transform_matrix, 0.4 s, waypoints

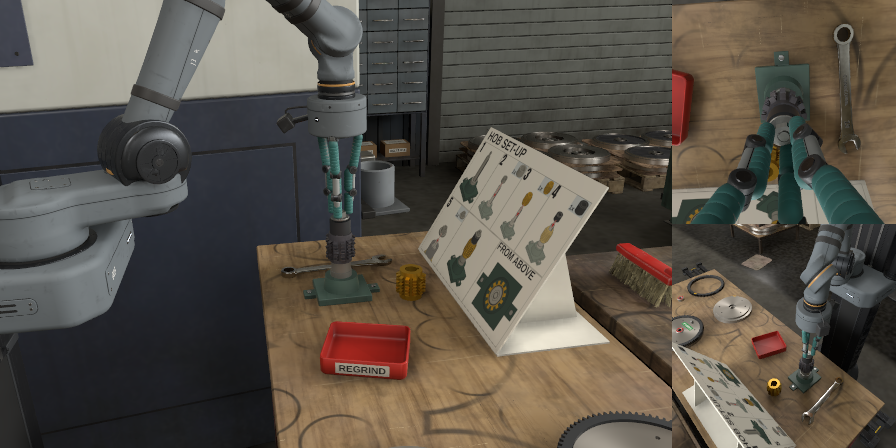R 508 203 172, 0 0 -100, -64 77 0, 18. Base. Camera 352 -817 538, 13 92 -36, 99 -15 -2
matrix: -0.769 -0.639 0.004 0.508 -0.639 0.769 0.002 0.203 -0.005 -0.001 -1.000 0.172; gripper: 0.018
base: 0.000 0.000 0.000

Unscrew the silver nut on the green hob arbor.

matrix: 0.016 -1.000 0.004 0.508 -1.000 -0.016 -0.004 0.203 0.004 -0.004 -1.000 0.171; gripper: 0.008
